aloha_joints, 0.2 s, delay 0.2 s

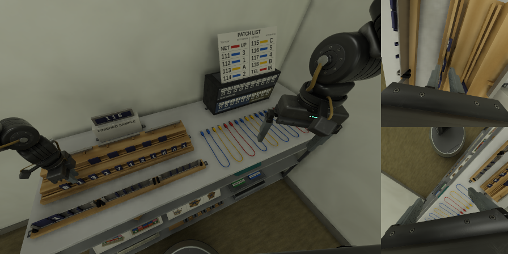R joints 142 43 -112 141 -70 35 -155, 349 -263 405, 0 0 -100, 30 95 0, 110. L joints 90 63 -118 101 -63 -5 56, 442 475 94, 0 0 -100, 94 34 0, 22. Torso joints 894. Camera 130 -5 710, 68 -4 -73, -6 -100 0
[1.579, 1.102, -2.051, 1.761, -1.103, -0.082, 0.985, 0.20, 2.475, 0.744, -1.952, 2.464, -1.214, 0.603, -2.707, 1.00, 0.894]

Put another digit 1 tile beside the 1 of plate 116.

[1.561, 1.099, -2.052, 1.751, -1.086, -0.089, 0.978, 0.20, 2.474, 0.743, -1.952, 2.463, -1.214, 0.603, -2.707, 1.00, 0.894]
